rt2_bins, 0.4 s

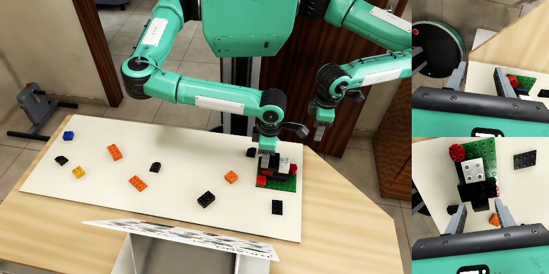R 564 41 111, 0 1 -100, 98 -17 0, 52. L 455 222 110, 1 0 -100, 98 -18 1, 52. Base. Camera 1188 -89 877, -68 -5 -73, -3 100 -5

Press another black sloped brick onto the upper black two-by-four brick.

0 125 95 140 128 128 114 134 128 128 128 128 128 128 135 128 128 128
